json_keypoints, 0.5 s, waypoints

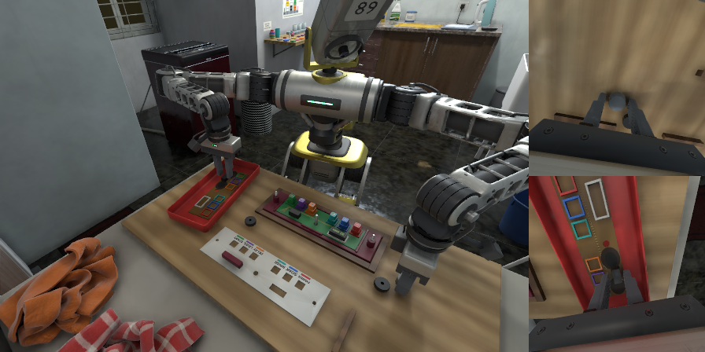R 314 -220 51, 0 0 -100, 0 -100 0, 24. L 454 293 35, 0 0 -100, 98 -18 0, 39. Base. Camera 828 184 508, -71 -37 -60, -44 90 -3
{"right": {"points": [314.3, -219.9, 170.9, 314.5, -197.5, 51.0, 314.3, -241.7, 50.9]}, "left": {"points": [454.2, 292.8, 154.9, 483.2, 287.9, 34.9, 425.2, 298.6, 34.9]}, "base": [0.0, 0.0, 0.000]}

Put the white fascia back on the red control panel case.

{"right": {"points": [357.4, -187.5, 204.7, 352.3, -165.6, 84.8, 362.8, -208.6, 84.6]}, "left": {"points": [454.0, 292.8, 154.6, 466.9, 290.8, 34.6, 441.3, 295.5, 34.6]}}
